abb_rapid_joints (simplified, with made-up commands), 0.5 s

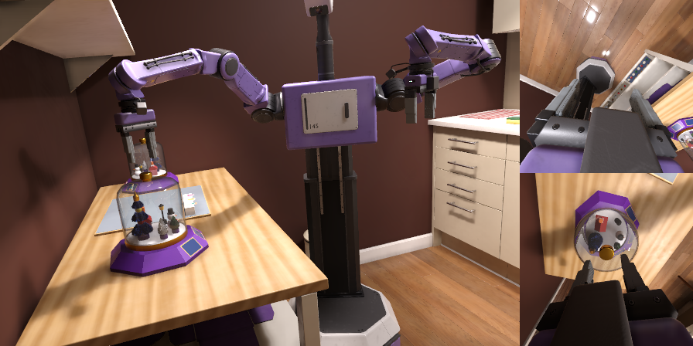R joints 132 16 -35 51 45 -98 124, 558 -541 288, 0 0 -100, -75 66 0, 52. L joints 149 68 57 128 79 119 -120, 360 249 303, 0 0 -100, 71 -71 0, 94. Torso joints 757. Base. Camera 1509 -93 459, -96 -13 -24, -11 99 -10
T_ROB_R: MoveAbsJ [132.4,16.2,-34.8,51.2,45.4,-97.6,123.8], v10, fine, tool0;
T_ROB_R: g_MoveTo 51.8;
T_ROB_L: MoveAbsJ [149.1,68.2,57.4,127.5,79.2,119.4,-120.5], v10, fine, tool0;
T_ROB_L: g_MoveTo 94.0;
Set_torso [757.2];
Set_base [0.0,0.0,0.0];

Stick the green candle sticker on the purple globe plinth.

T_ROB_R: MoveAbsJ [132.1,16.2,-34.6,50.8,45.5,-97.8,124.1], v300, fine, tool0;
T_ROB_L: MoveAbsJ [149.2,68.3,57.2,127.4,79.1,119.5,-120.7], v100, fine, tool0;
Set_base [51.0,3.0,6.8];
